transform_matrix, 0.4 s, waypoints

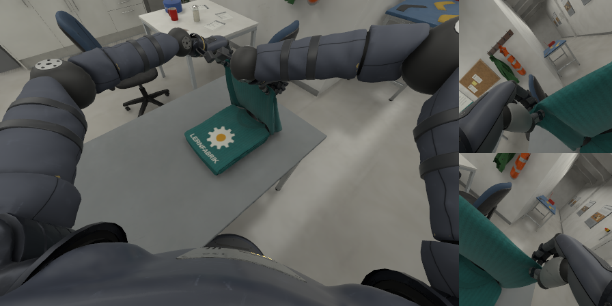R 625 -50 1113, 23 -16 -96, 78 -55 28, 3, tips 14 40 123, 21 59 126, 4 58 125, -12 55 123, -27 54 109. L 775 118 1113, 37 -27 -89, -71 53 -46, 1, tips 22 -45 122, 19 -63 127, 4 -57 125, -13 -53 122, -27 -55 110. Base. Head 8 57. Camera 119 10 1479, 53 8 -84, 15 -99 0
right matrix: 0.576 0.784 0.231 0.625 0.818 -0.552 -0.164 -0.050 -0.001 0.283 -0.959 1.113; gripper: 0.003; thumb: 0.014 0.040 0.123; index: 0.021 0.059 0.126; middle: 0.004 0.058 0.125; ring: -0.012 0.055 0.123; little: -0.027 0.054 0.109
left matrix: -0.595 -0.713 0.370 0.775 -0.804 0.531 -0.268 0.118 -0.005 -0.457 -0.889 1.113; gripper: 0.001; thumb: 0.022 -0.045 0.122; index: 0.019 -0.063 0.127; middle: 0.004 -0.057 0.125; ring: -0.013 -0.053 0.122; little: -0.027 -0.055 0.110
base: 0.000 0.000 0.000
head: 0.148 1.001

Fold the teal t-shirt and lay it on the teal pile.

right matrix: 0.576 0.779 0.249 0.604 0.818 -0.549 -0.173 -0.032 0.002 0.303 -0.953 1.093; gripper: 0.000; thumb: 0.018 0.068 0.110; index: 0.020 0.040 0.118; middle: 0.005 0.050 0.121; ring: -0.013 0.052 0.121; little: -0.027 0.055 0.109
left matrix: -0.607 -0.704 0.369 0.753 -0.794 0.538 -0.281 0.137 -0.001 -0.463 -0.886 1.093; gripper: 0.000; thumb: 0.020 -0.069 0.110; index: 0.020 -0.041 0.118; middle: 0.005 -0.051 0.122
